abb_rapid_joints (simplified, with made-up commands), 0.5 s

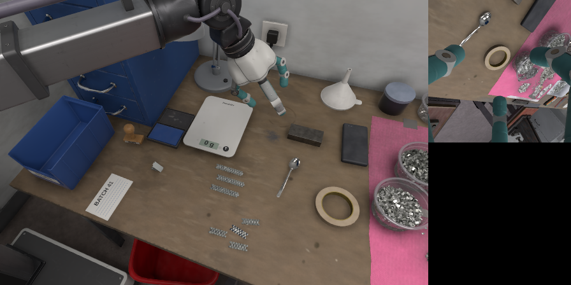R joints -48 192 157 -14 -66 42, 688 624 274, 44 16 -89, 88 11 46, 75, tips 0 -48 147, 38 22 147, -38 22 147. Torso joints 763. Camera 756 179 727, -26 52 -81, 93 37 -6
MoveAbsJ [-47.7,192.1,156.8,-13.6,-65.6,41.9], v10, fine, tool0;
g_MoveTo 74.5;
Set_thumb [0.0,-48.5,147.0];
Set_index [37.8,21.8,147.1];
Set_middle [-37.8,22.0,147.1];
Set_torso [762.6];

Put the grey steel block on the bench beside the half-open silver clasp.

MoveAbsJ [-49.3,220.6,186.2,-22.9,-54.7,87.6], v300, fine, tool0;
g_MoveTo 62.8;
Set_thumb [0.0,-41.2,147.1];
Set_index [35.1,20.9,147.1];
Set_middle [-35.1,20.1,147.1];
